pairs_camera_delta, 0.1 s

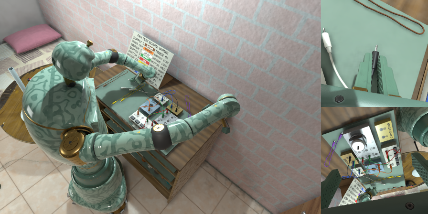R 192 67 962, -33 35 87, -73 49 -48, 110. L -220 -211 1571, -72 15 68, 41 -69 60, 9. Base. Camera 1948, 7 -63 -77

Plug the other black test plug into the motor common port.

R: position x=+0 y=+0 z=+0 | L: position x=+17 y=-13 z=-42 rotation rx=-2.5 ry=+1.7 rz=-7.5 grip=-9 | base forward=+0 left=+0 turn_left=+0.0
